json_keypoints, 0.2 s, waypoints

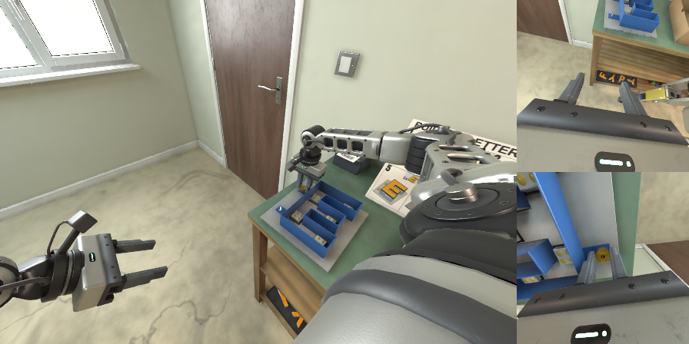R 402 -513 32, 0 0 -100, 99 14 0, 24. L 394 -10 139, 1 -77 -64, -100 0 0, 64. Base. Head -39 39. Camera 106 -54 527, 60 -49 -63, -63 -77 0
{"right": {"points": [402.4, -513.3, 152.2, 380.1, -516.5, 32.3, 424.0, -510.3, 32.2]}, "left": {"points": [393.4, 82.4, 215.5, 351.9, -9.8, 138.4, 436.3, -9.4, 138.7]}, "base": [0.0, 0.0, 0.000], "head": [-0.684, 0.683]}

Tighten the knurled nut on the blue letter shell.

{"right": {"points": [402.5, -513.4, 151.3, 392.5, -510.2, 31.4, 411.7, -516.6, 31.3]}, "left": {"points": [393.5, 82.3, 215.6, 352.0, -10.0, 138.4, 436.4, -9.6, 138.8]}, "base": [0.2, 0.0, 0.000]}
